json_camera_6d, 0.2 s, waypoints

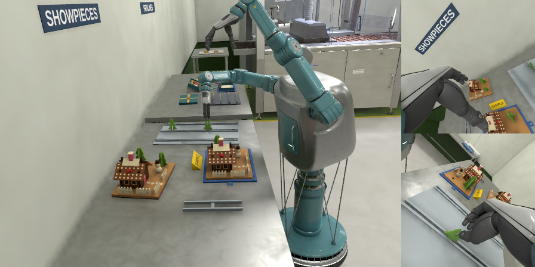R 41 -103 1789, 6 92 39, -11 39 -91, 14, tips 15 33 125, 22 61 125, 4 61 125. L 89 -377 1357, 0 93 38, 98 -8 20, 96, tips 15 12 123, 21 -106 124, 4 -106 125. Base. Camera 711, -6 -92 -39
{"right": {"position": [0.041, -0.103, 1.789], "rotation": [0.992, -0.012, -0.129, -0.114, 0.390, -0.914], "gripper": 0.014, "thumb": [0.015, 0.033, 0.125], "index": [0.022, 0.061, 0.125], "middle": [0.004, 0.061, 0.125]}, "left": {"position": [0.089, -0.377, 1.357], "rotation": [-0.213, -0.368, 0.905, 0.977, -0.081, 0.198], "gripper": 0.096, "thumb": [0.015, 0.012, 0.123], "index": [0.021, -0.106, 0.124], "middle": [0.004, -0.106, 0.125]}, "base": [0.000, 0.000, 0.000]}

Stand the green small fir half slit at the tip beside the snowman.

{"right": {"position": [0.041, -0.089, 1.795], "rotation": [0.992, -0.009, -0.123, -0.110, 0.389, -0.915], "gripper": 0.013, "thumb": [0.015, 0.033, 0.124], "index": [0.021, 0.060, 0.125], "middle": [0.004, 0.061, 0.125]}, "left": {"position": [0.089, -0.377, 1.357], "rotation": [-0.213, -0.368, 0.905, 0.977, -0.081, 0.198], "gripper": 0.096, "thumb": [0.015, 0.012, 0.123], "index": [0.021, -0.106, 0.124], "middle": [0.004, -0.106, 0.125]}, "base": [0.000, 0.000, 0.000]}
